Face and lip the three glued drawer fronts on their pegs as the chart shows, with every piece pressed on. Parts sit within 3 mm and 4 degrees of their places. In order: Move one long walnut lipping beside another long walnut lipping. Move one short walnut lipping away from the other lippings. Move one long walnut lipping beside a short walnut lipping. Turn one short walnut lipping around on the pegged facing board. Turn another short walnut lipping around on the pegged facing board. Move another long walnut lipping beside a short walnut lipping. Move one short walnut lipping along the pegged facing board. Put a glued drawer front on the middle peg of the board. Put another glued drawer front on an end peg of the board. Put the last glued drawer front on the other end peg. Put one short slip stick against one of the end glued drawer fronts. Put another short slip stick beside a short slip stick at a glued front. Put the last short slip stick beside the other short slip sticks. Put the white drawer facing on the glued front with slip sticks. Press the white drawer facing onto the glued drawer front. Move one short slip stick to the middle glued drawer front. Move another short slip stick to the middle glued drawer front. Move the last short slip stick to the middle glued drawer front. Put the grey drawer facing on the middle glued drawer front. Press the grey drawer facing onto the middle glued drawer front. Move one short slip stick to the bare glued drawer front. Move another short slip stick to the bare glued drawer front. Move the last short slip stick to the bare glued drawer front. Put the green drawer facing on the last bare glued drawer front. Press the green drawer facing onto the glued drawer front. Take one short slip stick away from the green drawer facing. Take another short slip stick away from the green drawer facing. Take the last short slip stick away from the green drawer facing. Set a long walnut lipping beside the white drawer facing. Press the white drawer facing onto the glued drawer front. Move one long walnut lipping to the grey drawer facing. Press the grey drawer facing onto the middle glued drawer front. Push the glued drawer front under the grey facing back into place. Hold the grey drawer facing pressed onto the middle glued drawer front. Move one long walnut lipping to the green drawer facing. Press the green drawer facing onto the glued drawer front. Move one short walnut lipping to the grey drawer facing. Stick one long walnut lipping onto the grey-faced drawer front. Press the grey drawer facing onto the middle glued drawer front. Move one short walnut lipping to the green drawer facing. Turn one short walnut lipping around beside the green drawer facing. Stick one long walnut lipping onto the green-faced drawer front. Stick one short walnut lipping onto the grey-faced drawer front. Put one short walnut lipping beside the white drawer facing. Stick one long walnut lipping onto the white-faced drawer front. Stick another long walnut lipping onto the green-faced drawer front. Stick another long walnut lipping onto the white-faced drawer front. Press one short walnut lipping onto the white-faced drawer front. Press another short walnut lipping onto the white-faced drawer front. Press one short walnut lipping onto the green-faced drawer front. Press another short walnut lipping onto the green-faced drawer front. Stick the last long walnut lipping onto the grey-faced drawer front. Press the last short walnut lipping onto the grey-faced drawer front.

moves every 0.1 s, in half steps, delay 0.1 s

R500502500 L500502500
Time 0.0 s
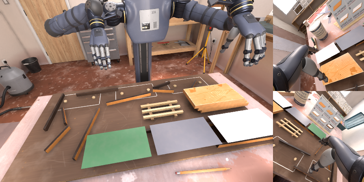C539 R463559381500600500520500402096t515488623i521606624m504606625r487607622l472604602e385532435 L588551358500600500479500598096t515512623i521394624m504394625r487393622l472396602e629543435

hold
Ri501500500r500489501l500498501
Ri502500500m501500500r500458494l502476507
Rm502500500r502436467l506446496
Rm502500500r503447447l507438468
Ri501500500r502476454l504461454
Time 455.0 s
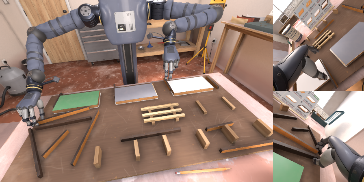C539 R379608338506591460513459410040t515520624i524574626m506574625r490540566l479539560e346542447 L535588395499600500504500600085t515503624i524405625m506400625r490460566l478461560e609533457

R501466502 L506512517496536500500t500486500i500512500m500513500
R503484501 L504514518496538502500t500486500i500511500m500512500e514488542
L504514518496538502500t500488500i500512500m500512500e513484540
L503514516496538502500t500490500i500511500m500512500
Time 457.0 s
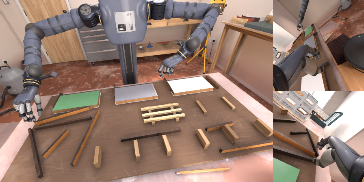C539 R379602339506591460513459410040t515520624i524574626m506574625r490540566l479539560e345538449 L539605414486599498598514516031t515476624i523431625m506430626r490460566l478461559e614534474

hold
hold
L504512505t500497500i500502500m500504500
L508524507t500496500i500504500m500505500
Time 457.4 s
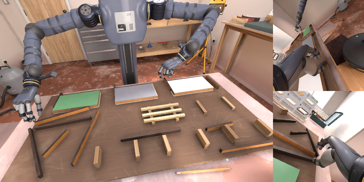C539 R379602339506591460513459410040t515520624i524574626m506574625r490540566l479539560e345538449 L539606414486599498598514515031t515476624i523431625m506430626r490460566l478461559e614535473

L509528505t500496500m500506500
L505524502t500496500i500504500m500506500
L502516499t500496500i500504500m500506500e500494496
Li500504500m500506499
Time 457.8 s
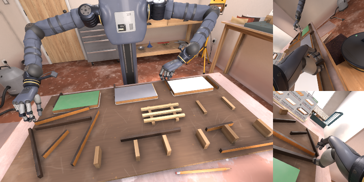C539 R379602339506591460513459410040t515520624i524574626m506574625r490540566l479539560e345538449 L540611415486599498598514515021t515472624i523435625m506437626r490460566l478461559e614536474

Lt500497500i500504500m500501499
Lt500496500i500504500
Li500504500m500498500
Lt500496500i500504500
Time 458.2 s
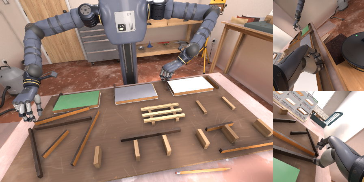C539 R379602339506591460513459410040t515520624i524574626m506574625r490540566l479539560e345538449 L540611415486599498598514515013t515468624i523440625m506440625r490460566l478461559e614535473

Lt500496500i500503500
L500500500t500496499m500502499
L500488500t501489496i499505498m500506498r500500497l501500498
L499474498t502482493i498509496m499510496
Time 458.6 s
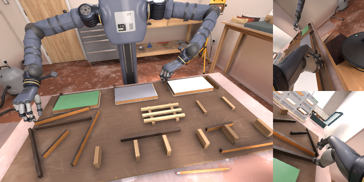C539 R379602339506591460513459410040t515520624i524574626m506574625r490540566l479539560e345538449 L540611415486599498598514515008t515464624i524443626m506439625r490460566l478461559e614535473

L492464493t502481493i498510496r500500497l501499497
L480462481m499509496r500500497
R500502500 L458482460m500508497r500500497l501499498
L442508444t501482493i498510496r500500497l500500498
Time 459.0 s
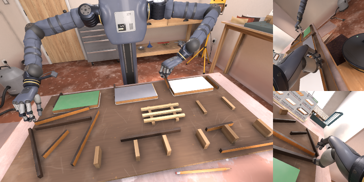C539 R379602339506591460513459410040t515520624i524574626m506574625r490540566l479539560e345538449 L538603413486599498598514515005t516462624i523443625m506442624r490460563l479460556e614533472

L445524447r500500497l500500498
L459530462
L480532481r500499497l500499498e484512468
L492532493e492506484
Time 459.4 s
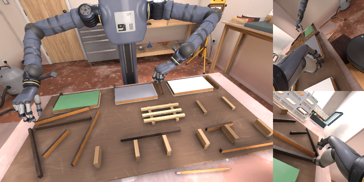C539 R378602339506591460513460410040t515520624i524574626m506574625r490540566l479539560e345538449 L526607402486599499598514515005t515462624i523443625m506442625r490460560l479460554e609537457

L499522498
L500512500r500499498l500499498
hold
hold
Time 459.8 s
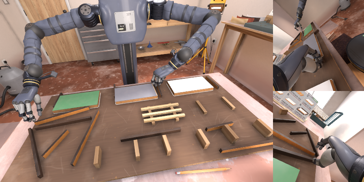C539 R379602339506591460513459410040t515520624i524574626m506574625r490540566l479539560e345538449 L525611402486599498598514515005t515462624i523443625m506442625r490459557l478459552e608539455

Lr500498499
L502502499
Lt501487495i499508497m499506497r500499500
Lt500495498i500503499m500502499r500501500
Lt500501500i500499500m500499500
Lt500502500i500498500m500498500r500501500
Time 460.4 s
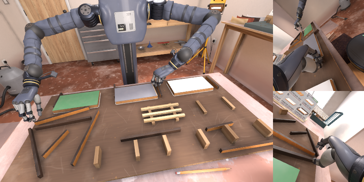C539 R379602339506591460513459410040t515520624i524574626m506574625r490540566l479539560e345538449 L525611402486599498598514515006t515463624i523443625m506442624r490457556l478458551e608539455

Lt500503500i500496500m500496500
Lt500504500i500496500m500496500
Lt500510500i500490500m500491500r500500503l500501504
Lr500501504l500501503
